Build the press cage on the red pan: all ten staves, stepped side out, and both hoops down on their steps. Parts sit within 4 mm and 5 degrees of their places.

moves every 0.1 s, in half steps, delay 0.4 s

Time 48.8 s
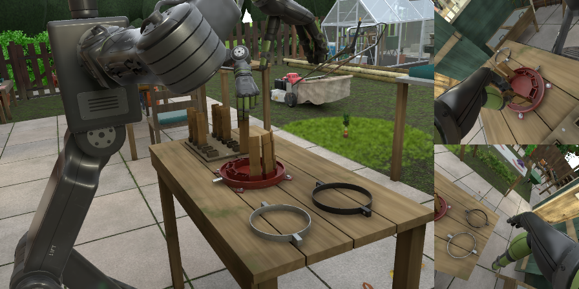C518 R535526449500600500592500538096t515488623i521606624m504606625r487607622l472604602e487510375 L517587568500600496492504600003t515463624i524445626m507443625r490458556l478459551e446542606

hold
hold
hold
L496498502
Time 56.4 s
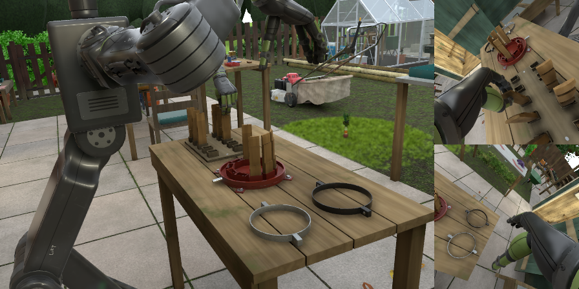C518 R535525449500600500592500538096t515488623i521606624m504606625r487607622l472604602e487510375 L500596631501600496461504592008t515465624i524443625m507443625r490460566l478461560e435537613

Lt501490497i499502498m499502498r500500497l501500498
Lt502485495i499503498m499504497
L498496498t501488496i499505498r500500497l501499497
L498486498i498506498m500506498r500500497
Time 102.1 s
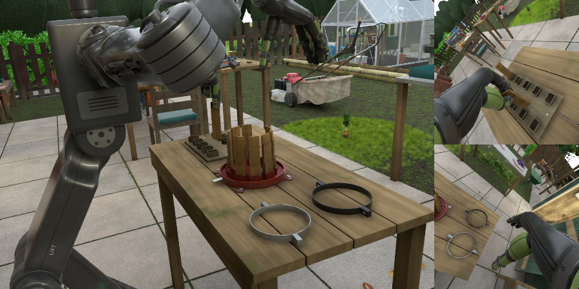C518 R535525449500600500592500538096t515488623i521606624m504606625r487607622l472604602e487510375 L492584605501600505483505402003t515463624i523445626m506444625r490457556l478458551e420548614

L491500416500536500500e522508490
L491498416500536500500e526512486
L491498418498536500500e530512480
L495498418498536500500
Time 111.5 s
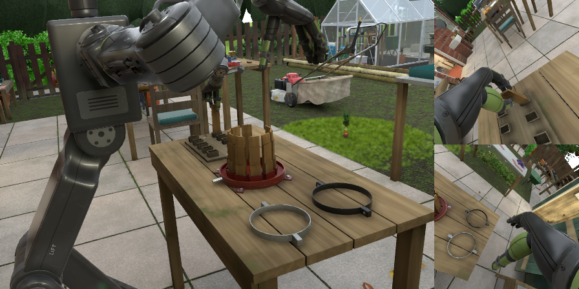C518 R535525449500600500592500538096t515488623i521606624m504606625r487607622l472604602e487510375 L491597654498600503537504407018t515470624i523437625m506437625r490460566l479461559e426547613

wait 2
L496496498
L494494498502502500500t500495500i500504500m500505500
hold
Lt500495500i500505500m500505500
Lt500495500i500505500m500505500
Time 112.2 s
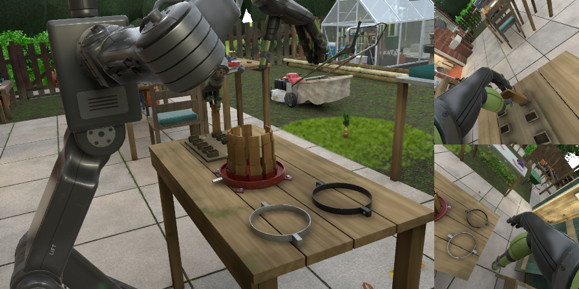C518 R535525449500600500592500538096t515488623i521606624m504606625r487607622l472604602e487510375 L491596654498600503537504407018t515470624i523437625m506437625r490460566l479461559e426547613

Lt500495500i500505500m500505500
Lt500499500i500505500m500501500
Lt500496499i500501500m500502499
Lt501491497i499503499m500504498r500500499l500500499
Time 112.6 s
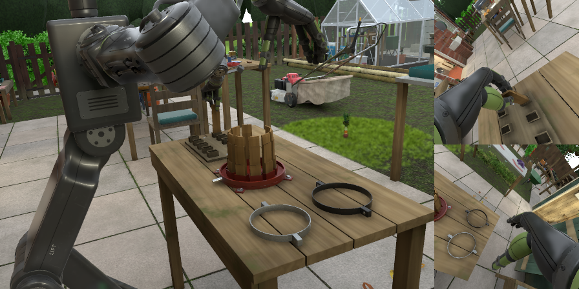C518 R535525449500600500592500538096t515488623i521606624m504606625r487607622l472604602e487510375 L490596654498600504537505407006t515464625i523443625m506443626r490460566l479461559e425547613

Lt501486495i499505498m500506497r500500497l500500497
Lt501486495i499506497m500507496
L498496500r500500497l501500497
L496484500r500500497
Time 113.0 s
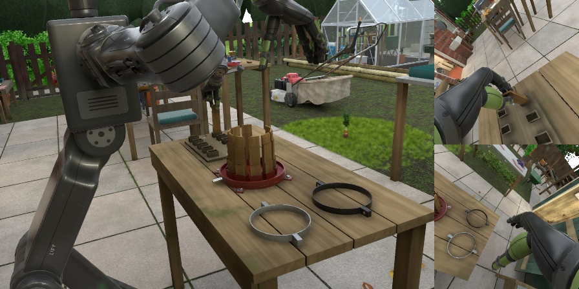C518 R535525449500600500592500538096t515488623i521606624m504606625r487607622l472604602e487510375 L491596654498600504537505407004t515463625i524444626m506444626r490460566l479461559e425547613

L496468498r500500497l501499498
L498452496r500500497l500499498
L504444490500502500500
L515458466500512500500r500499497l500500498
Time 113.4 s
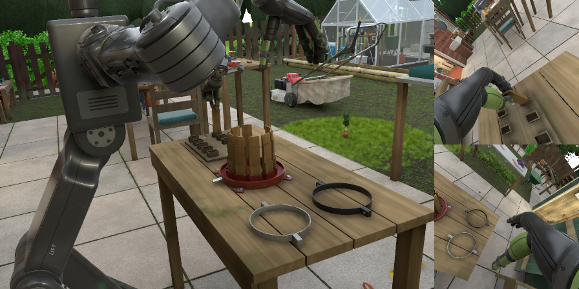C518 R535525449500600500592500538096t515488623i521606624m504606625r487607622l472604602e487510375 L490595654498600504537505407003t515462624i524444625m507444625r490460562l479461556e425547613

L527478438500522500500
L537492417500526500500l500499498e512506494
L543496407500530500500t501487496r499499498e520506492
L543498407500530500500
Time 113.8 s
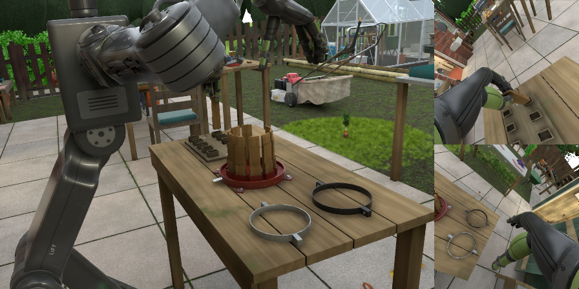C518 R535525449500600500592500538096t515488623i521606624m504606625r487607622l472604602e487510375 L491586652498600504535505406003t515462624i524444625m507444625r490460559l479460554e425544614

L543500407498530500500
L543500407498530500500
L543500407500532500500
L543500407500532500500e538506479
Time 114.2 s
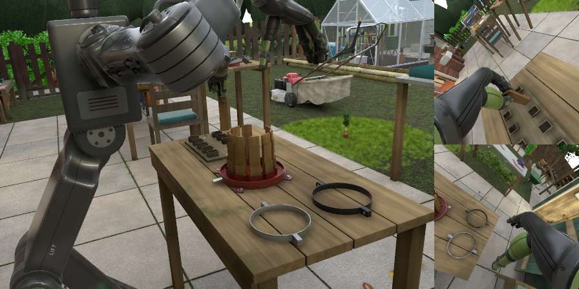C518 R535525449500600500592500538096t515488623i521606624m504606625r487607622l472604602e487510375 L501584631500600505512505401003t515462624i524444625m507444625r490458556l478459551e429546613

L543500407500530500500
L543498407500530500500
L541498407498530500500
L541500409498530498500
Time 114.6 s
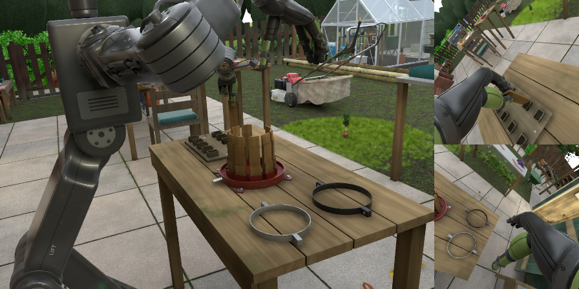C518 R535525449500600500592500538096t515488623i521606624m504606625r487607622l472604602e487510375 L511585611500600505488505401003t515462625i524444625m507444625r490458556l478459551e436549608

L541500409500530498500e541502467
L539500411500530500500e543498465
L535500417500526500500e539500465
L521504432500516500500
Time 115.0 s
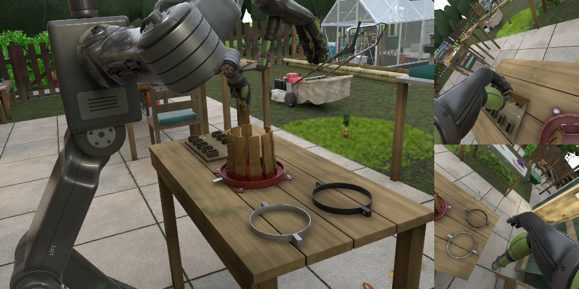C518 R535525449500600500592500538096t515488623i521606624m504606625r487607622l472604602e487510375 L520585593501600504468504405003t515462625i524444625m507444625r490458556l478459551e444550603

L507506444500508500500
L499508456498504498500
L497508464
L496506476
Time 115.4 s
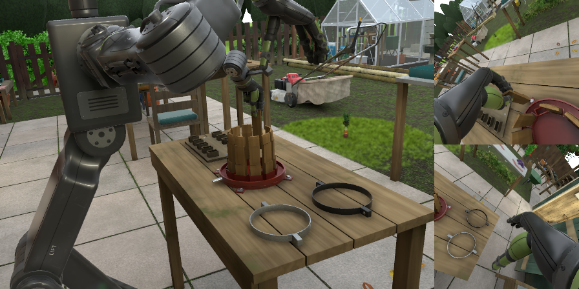C518 R535526448500600500592500538096t515488623i521606624m504606625r487607622l472604602e487510375 L529586572502600504449505414003t515462625i524444625m507444625r490458556l478459551e454551593

L496502486t502487495m499506497r500499500
hold
hold
hold
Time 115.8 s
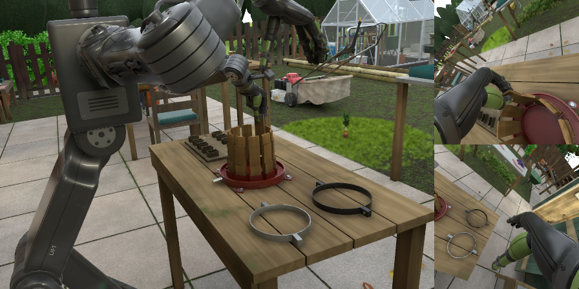C518 R535525449500600500592500538096t515488623i521606624m504606625r487607622l472604602e487510375 L530588563502600504447504415003t515462625i524444625m507444625r490458556l478459551e457553589

hold
hold
L498498504
hold
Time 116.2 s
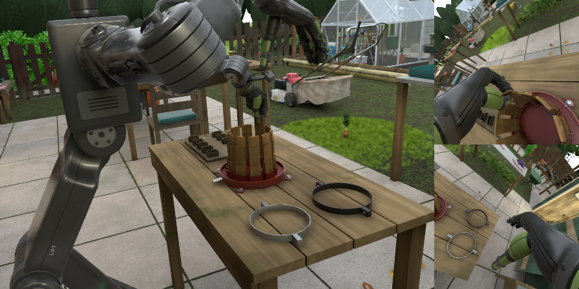C518 R535525449500600500592500538096t515488623i521606624m504606625r487607622l472604602e487510375 L529588563503600503447504415003t516462624i524444625m506444625r490458556l478459551e457554589

hold
hold
L496498500500502500500
L494500498500504502500
L496504498500506502500
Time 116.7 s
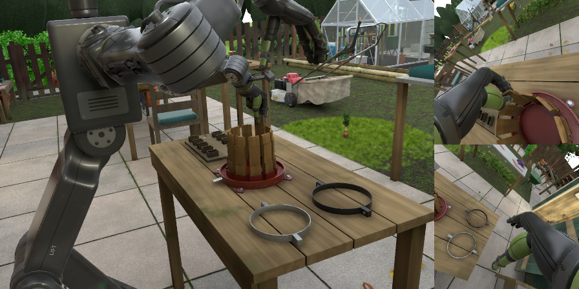C518 R535525449500600500592500538096t515488623i521606624m504606625r487607622l472604602e487510375 L530588563503600503448504415003t516462624i524444625m506444625r490458556l478459551e457554589

L498506500
L496508502
L496510502
L498510500
L498510500
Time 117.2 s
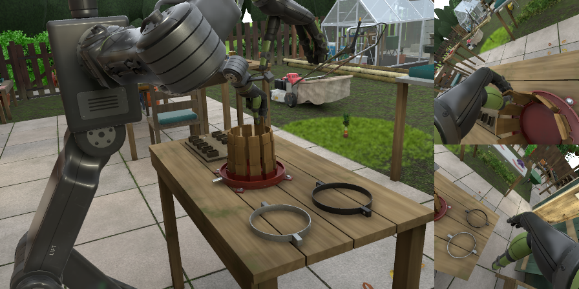C518 R535525449500600500592500538096t515488623i521606624m504606625r487607622l472604602e487510375 L529589563502600503445504417003t516462624i524444625m506444625r490458556l478459551e457554589

L498510500i498507498m500506498
L496508500
L496508500
L498508502
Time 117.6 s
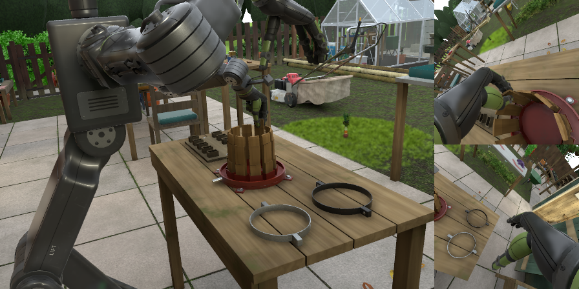C518 R535525449500600500592500538096t515488623i521606624m504606625r487607622l472604602e487510375 L529592563502600503445504417003t516462624i524444625m506444625r490458556l478459551e456555589

L498508502
L498510502
L498510500
L498506500
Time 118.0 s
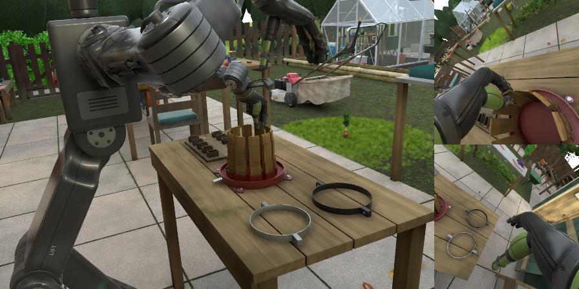C518 R535525449500600500592500538096t515488623i521606624m504606625r487607622l472604602e487510375 L529594562502600503445504417003t516462624i524444626m507444626r490458556l478459551e455556589

L496502500
hold
hold
hold
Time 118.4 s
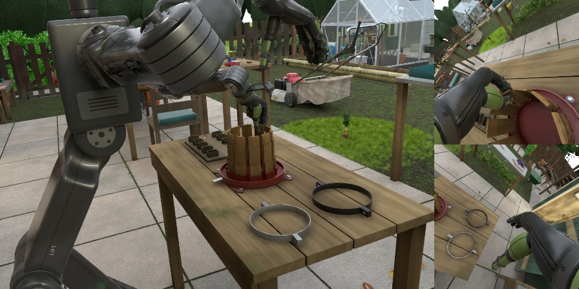C518 R535525449500600500592500538096t515488623i521606624m504606625r487607622l472604602e487510375 L529596563502600504445504417003t516462624i524444626m507444626r490458556l478459551e455557588

Lt501494498i499504498m500503498
Lt500501500i500501500m500501500
Lt500502500i500498500m500498500
Lt500503500i500495500m500495500
Lt500506500i500492500m500492500r500501502l500501502
Lt500505500i500494500r500501504l500501504
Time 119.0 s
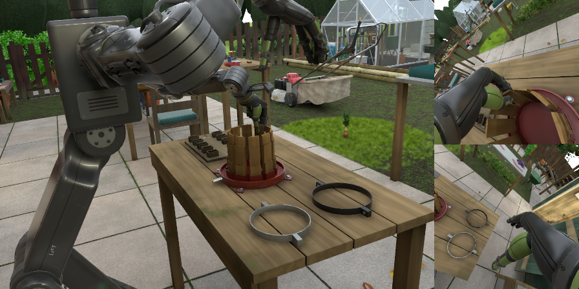C518 R535525449500600500592500538096t515488623i521606624m504606625r487607622l472604602e488510375 L529596563502600504445504417004t515463624i523444625m507444625r490458556l478459551e455557588

Lt500503500i500498500m500497500l500501503
Lr500501506l501501505
L498490502m499501500
L498476502r500501505l501501504
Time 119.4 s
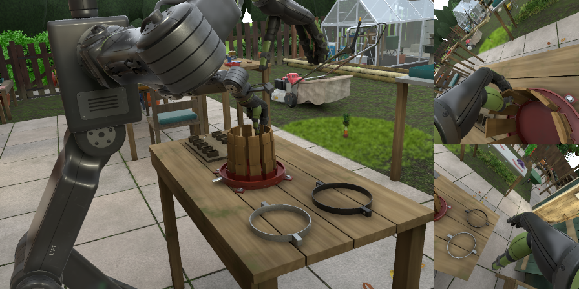C518 R535526449500600500592500538096t515488623i521606624m504606625r487607622l472604602e487510375 L529597563502600503445504417015t515468624i524438626m507438626r490458558l478459552e455557588

L498452502r500500502l500500502e512476506
L498426500r500500501l500500501e518464508
L498422500e520466506
L496442500
